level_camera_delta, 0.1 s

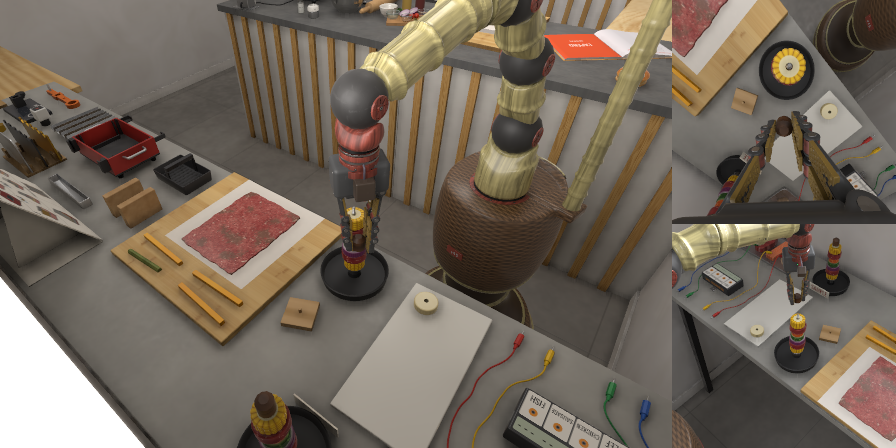R 22 545 545, 0 100 -1, 98 0 19, 24. Base. Camera 759, -3 68 73, 100 4 0

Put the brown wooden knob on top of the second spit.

R503470526501448499476 B500500500
